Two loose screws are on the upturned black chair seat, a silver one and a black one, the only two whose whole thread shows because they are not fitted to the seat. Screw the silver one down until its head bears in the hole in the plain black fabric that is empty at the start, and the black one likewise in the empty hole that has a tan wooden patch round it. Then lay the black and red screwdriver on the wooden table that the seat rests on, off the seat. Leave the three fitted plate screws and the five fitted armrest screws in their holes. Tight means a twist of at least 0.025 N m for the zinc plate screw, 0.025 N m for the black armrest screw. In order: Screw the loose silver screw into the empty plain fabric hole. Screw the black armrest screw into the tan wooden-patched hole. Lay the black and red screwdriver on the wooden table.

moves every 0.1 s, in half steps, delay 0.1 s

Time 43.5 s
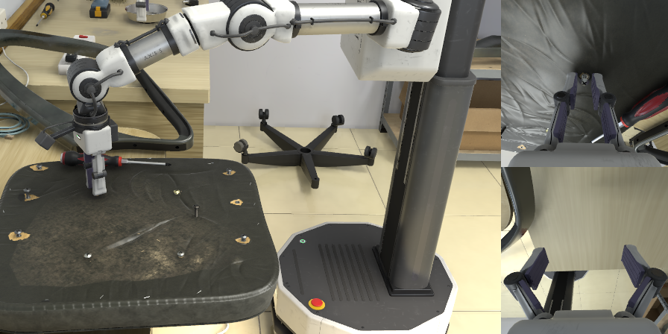C530 R434638696500600500495500600096e506550700 L433673524501600500437500577020e504594548

L506496503500382500500
L506496503499382501500
L506498503499382501500
L504498501500382500500
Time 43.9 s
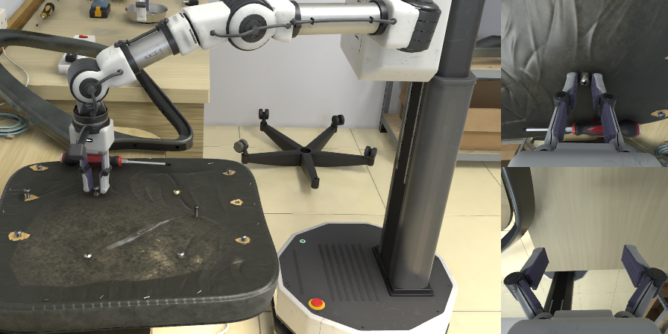C530 R434638696500600500495500600096e506550700 L433673524500600500400500500020e504593548

L504496501500382500500
L506496503500382500500
L506496503499382501500
L504496501499382501500
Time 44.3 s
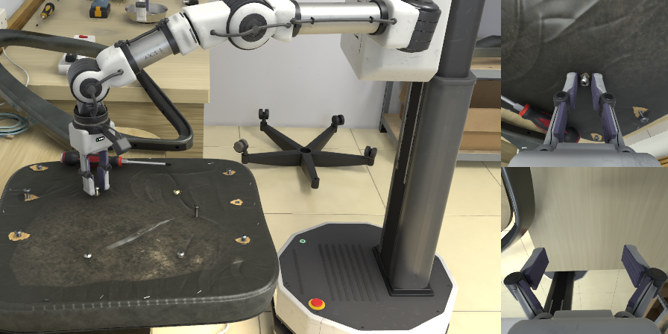C530 R433638696500600500495500600096e506550700 L433673524500600501437501422020e504593548

L503496503500390500500
L504498504500430500500
L506498503
L506498503499496501500
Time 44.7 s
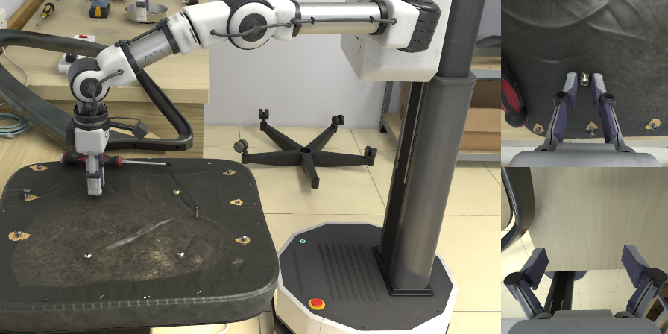C530 R434638696500600500495500600096e506550700 L433673524500600500505500400020e504593548

L504496501
hold
L504496501500508500488
L506498503500550500500
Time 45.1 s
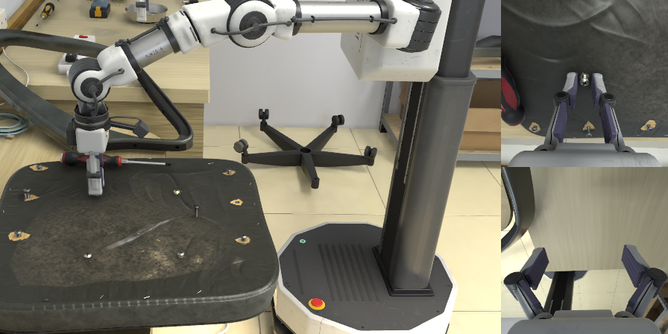C530 R434638696500600500495500600096e506550700 L433673523500600500507500400020e504592548

L506498503500594500500
L506496503500614500500
L506496503500618500500
L506496503500620500496
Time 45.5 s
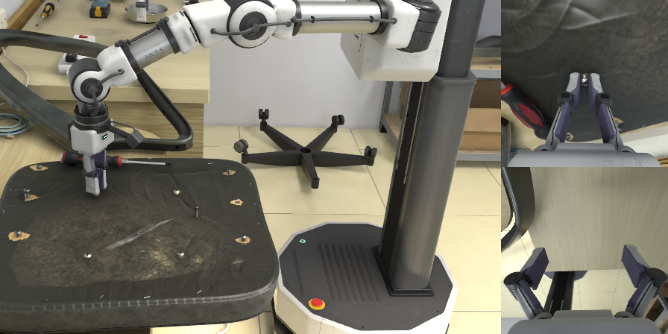C530 R433638696500600500495500600096e506550700 L433673523500600500452500412012e504592548

L506496503500618500500
L506496503500618500500
L506496503500620500500
L506496503500618500500
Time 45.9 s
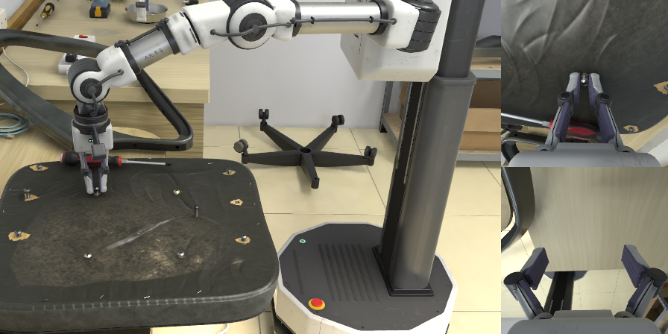C530 R433638696500600500495500600096e506550700 L433673523500600501401500483012e504593548

L506496503500618500500
L506496503500618500500
L506496503499618501500
L506496503499618501500
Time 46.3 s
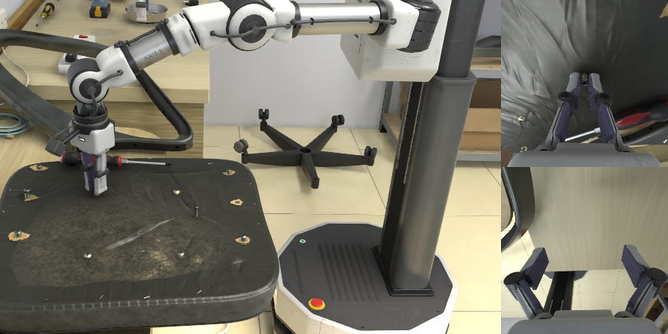C530 R433638696500600500495500600096e506550700 L433673523501600501424500565012e504593548

L506496503499618499500
L506496503499618499500
L506496503500616500500
L506496503500618500500
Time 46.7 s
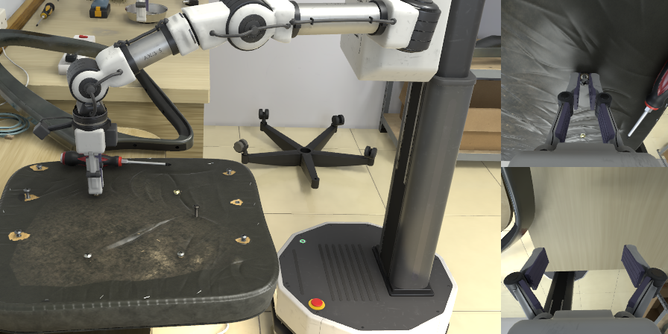C530 R433638696500600500495500600096e506550700 L433673524501600500503500600012e504593548

L506496503500618500500
L506496503499618501500
L506496503499618501500
L506496503500618500500
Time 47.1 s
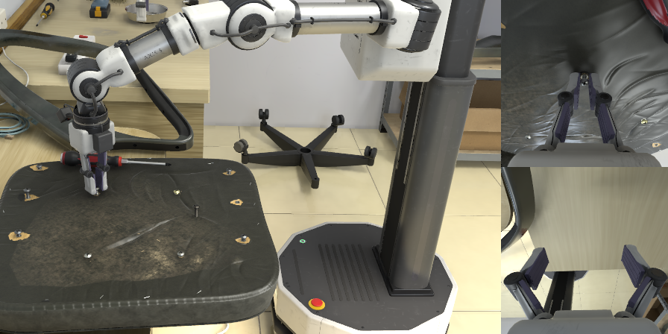C530 R434638696500600500495500600096e506550700 L433673524500600500579500561012e504593548

L506496503500618500500
L506496503500616500500
L506496503500618500500
L506496503500620500500
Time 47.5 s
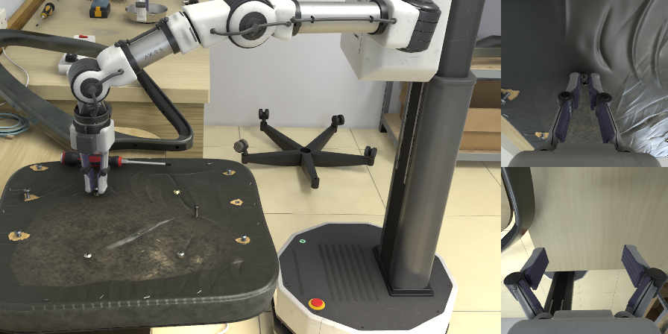C530 R433638696500600500495500600096e506550700 L433673524500600500598500478012e504592548

L506496503499610501500
L506496503499568501500
L504496501500526500500
hold
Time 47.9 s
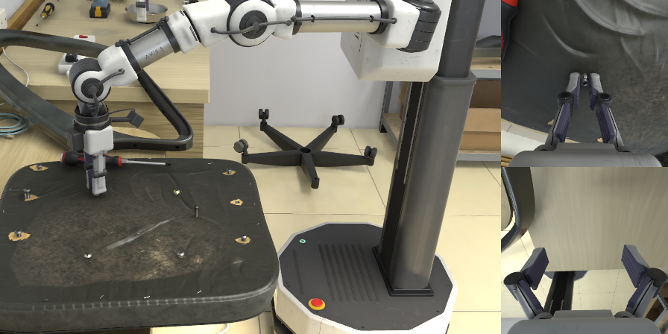C530 R434638696500600500495500600096e506550700 L433673524499600500557500418012e504591548

hold
L506496503499450501510
L506496503500400500508
L504496501500384500500
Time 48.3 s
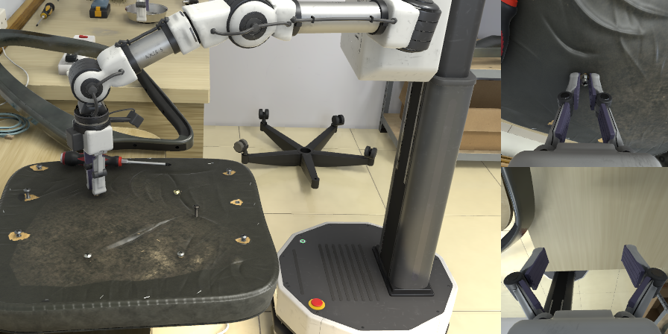C530 R434638696500600500495500600096e506550700 L433673524499600500567500426013e504592548

L504498501500382500500
L504498504500382500500
L504498504500380500500
L506498503500384500500
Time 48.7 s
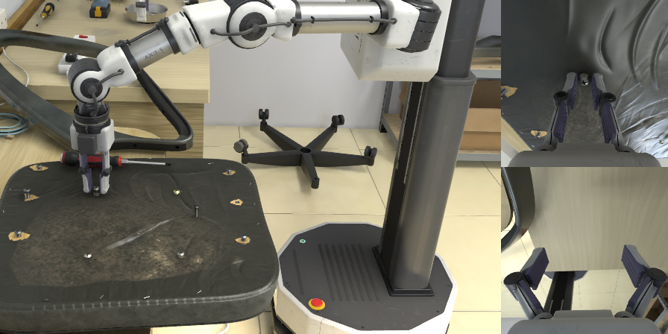C530 R433638696500600500495500600096e506550700 L433673523500600500600500505020e504592548

L506498503500382500500
L504496501500380500500
L504496501500382500500
L506498503500382500500
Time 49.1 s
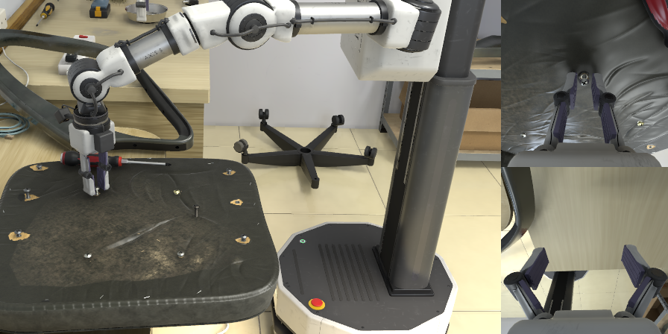C530 R434638696500600500495500600096e506550700 L433673523500600500560500580020e504593548

L506498503500384500500
L506498503500382500500
L506498503500382500500
L506496503500380500500
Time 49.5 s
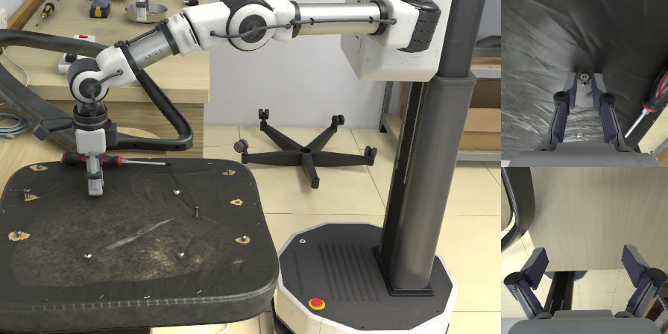C530 R434638696500600500495500600096e506550700 L433673524501600500476500597020e504594548

L506496503500382500500
L506496503500382500500
L506498503500382500500
L506498503500380500500
